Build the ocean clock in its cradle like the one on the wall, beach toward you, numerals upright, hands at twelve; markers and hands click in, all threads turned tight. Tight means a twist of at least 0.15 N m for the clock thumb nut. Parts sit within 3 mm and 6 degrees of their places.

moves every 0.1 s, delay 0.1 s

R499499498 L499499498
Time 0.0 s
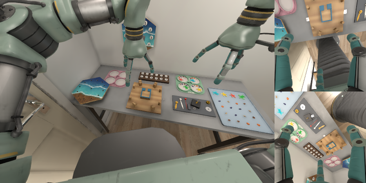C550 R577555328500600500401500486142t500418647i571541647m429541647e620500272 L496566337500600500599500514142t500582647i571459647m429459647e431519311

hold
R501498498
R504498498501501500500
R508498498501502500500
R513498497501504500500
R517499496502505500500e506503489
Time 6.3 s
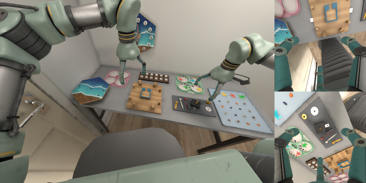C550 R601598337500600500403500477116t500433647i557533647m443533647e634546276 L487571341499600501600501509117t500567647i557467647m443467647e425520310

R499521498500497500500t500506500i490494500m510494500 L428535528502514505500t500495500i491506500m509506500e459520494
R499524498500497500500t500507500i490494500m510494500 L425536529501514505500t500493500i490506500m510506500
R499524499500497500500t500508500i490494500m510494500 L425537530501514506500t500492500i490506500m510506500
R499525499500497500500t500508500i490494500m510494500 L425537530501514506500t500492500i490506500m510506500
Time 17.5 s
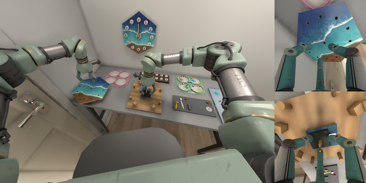C550 R515624357500600500582500557047t500469647i527516647m472516646e577543328 L414608372483598508591519462048t500532647i527484647m472484647e396540303

R500495499
R500488499
R500477499500502500500
R500465499500507500500
R493461498500512500500
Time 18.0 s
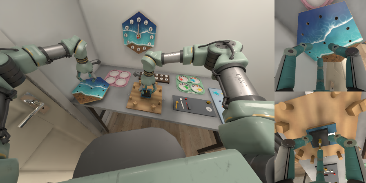C550 R515621357500600500582500557048t500468647i527516647m472516646e577542328 L414608372483598508591519462048t500532647i527484647m472484647e396540302

R481466498500516500500
R464477497500521500500
R447486497500526500500
R433492497500531500500
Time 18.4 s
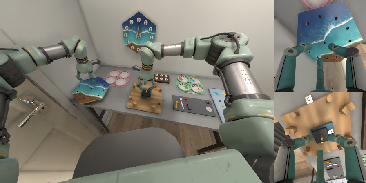C550 R510611357500600500590500544048t500468647i527516647m472516646e573536328 L414607372482598508591519462048t500532647i527484647m472484647e395540303

R423494496500535500500
R417496496501537500500
R414496495501539500500
R418496495501537500500
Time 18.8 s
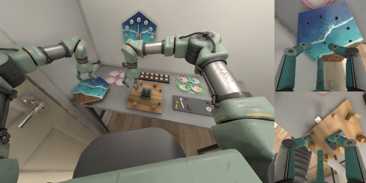C550 R488609356501600500600500510048t500468647i527516647m472516646e553537331 L414608372483598507591519462048t500532647i527484647m472484647e396540302

R426496495501534501500
R440497496501528501500
R456497497501520501500
R472497498500512501500
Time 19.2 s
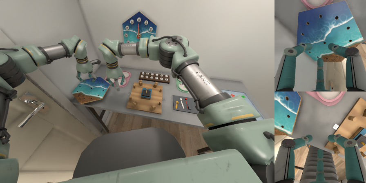C550 R466608355501600500597499475048t500468647i527516647m472516646e529540329 L414608372483598508591519462048t500532647i527484647m472484647e396540302

R486498498500506501500
hold
hold
hold
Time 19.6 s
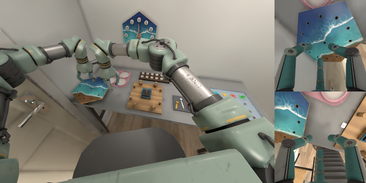C550 R456608355500600500592500461048t500468647i527516647m472516646e521541327 L414608372483598508591519462048t500532647i527484647m472484647e396540303

hold
hold
R503499498
R504499499
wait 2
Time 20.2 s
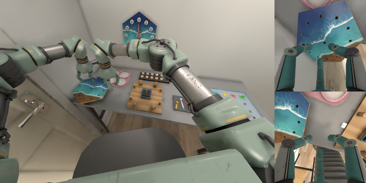C550 R457608355500600500592500461048t500468647i527516647m472516646e521541327 L414608372483598508591519462048t500532647i527484647m472484647e396540303

hold
hold
B501498503
B507490516
B516478534
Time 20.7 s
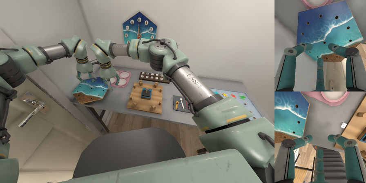C550 R457608355500600500592500461048t500468647i527516647m472516646e522541327 L414608372483598508591519462048t500532647i527484647m472484647e396540303

R504499500500500500500 B523468549
B525465553
B522469547
B515480531
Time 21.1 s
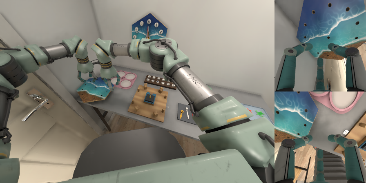C550 R458608356500600500592500461048t500468647i527516647m472516646e522541327 L415608372482598507591519462048t500532647i527484647m472484647e397540304

hold
R494497493
hold
hold
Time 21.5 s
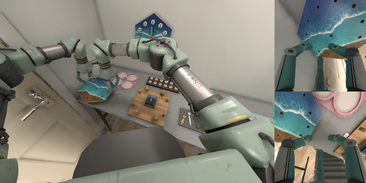C550 R456608354500600500592500461048t500468647i527516647m472516646e522540326 L414607371483598508591519462048t500532647i527484647m472484647e395540302

hold
hold
hold
hold
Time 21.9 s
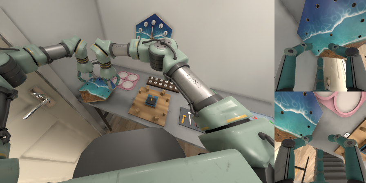C550 R457608355500600500592500461048t500468647i527516647m472516646e521541327 L414608372482598507591519462048t500532647i527484647m472484647e396540303

hold
hold
hold
hold
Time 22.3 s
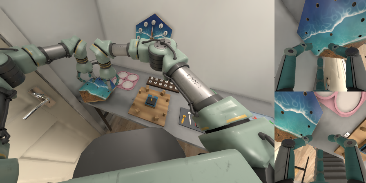C550 R457608355500600500592500461048t500468647i527516647m472516646e522540327 L414608372483598508591519462048t500532647i527484647m472484647e396540303

hold
R502505499 L502504499
R502512498 L502510499
R502525498 L503520500
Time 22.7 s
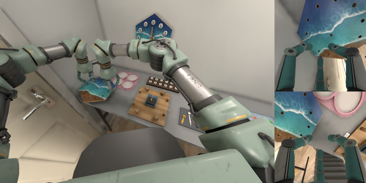C550 R457609355500600500592500461048t500468647i527516647m472516646e521541327 L414608372483598508591519462048t500532647i527484647m472484647e396540303

R503534499 L504527501500501500500
R504535500 L505528502
R504528499 L504523501
R503517499500500501500 L503514500
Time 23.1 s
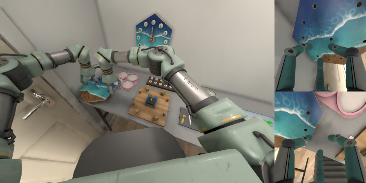C550 R457619355500600500592500461048t500468647i527516647m472516646e521547327 L415617372483598507590519462048t500532647i527484647m472484647e397545304

hold
hold
hold
hold
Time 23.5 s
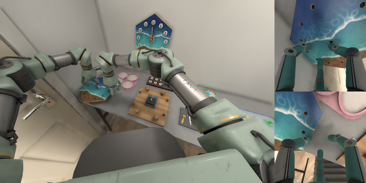C550 R458622355500600500592500461048t500468647i527516647m472516646e522550328 L415619372483598508590519461048t500532647i527484647m472484647e397547304

hold
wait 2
L503498499
hold
hold
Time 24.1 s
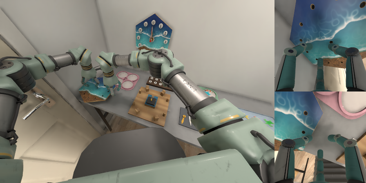C550 R458622355500600500592500461048t500468647i527516647m472516646e522550328 L415619373483598508590519461048t500532647i527484647m472484647e398547304

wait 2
L500502498499500498500
L500505498498500496500
R502498498 L499509498498500494500
R503499498 L499510499498500493500
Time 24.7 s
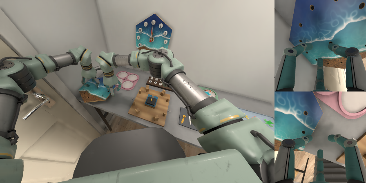C550 R458622355500600500592500461048t500468647i527516647m472516646e522550328 L416620373484598507591518461048t500532647i527484647m472484647e398548304

L499509499498500494500
R503499498 L500507499498500495500
R503498498 L501505499
R503498498 L503502499
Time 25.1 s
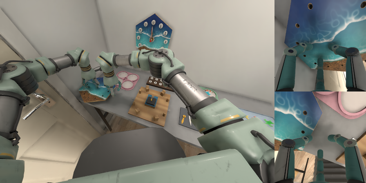C550 R458622355500600500592500461048t500468647i527516647m472516646e523550328 L415624373491600504592510461048t500532647i527484647m472484647e397551304

R503498498 L505501497
R503499498 L509501496
R504499498 L513501494
R505499498 L516500492
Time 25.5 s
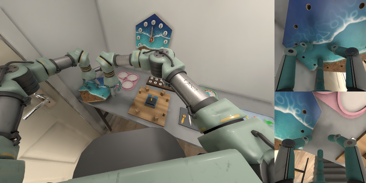C550 R458622355500600500592500461048t500468647i527516647m472516646e523550328 L416624372493600504592508461046t500530646i527484647m472484647e398551304

R505498497 L518499491t500505501
R505498497 L518499491t500506502
R504498497 L516500493t500506502
R504499498 L512500494t500506502
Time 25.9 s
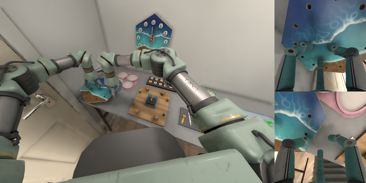C550 R459622354500600500592500461048t500468647i527516647m472516646e524549328 L421624370493600504592508461046t500530646i527484647m472484647e397551304

L509500496
hold
Lt500506501
hold
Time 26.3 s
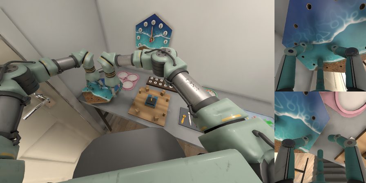C550 R460622354500600500592500461048t500468647i527516647m472516646e525549329 L423624370493600504592508461046t500530646i527484647m472484647e398551305

Lt500507501
hold
Lt500506502
hold
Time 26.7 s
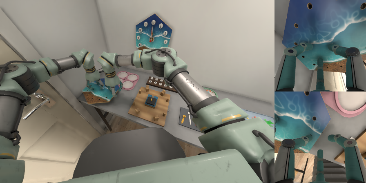C550 R460622354500600500592500461048t500468647i527516647m472516646e525549329 L423624370493600504592508461047t500532646i527484647m472484647e398551305

hold
hold
hold
hold
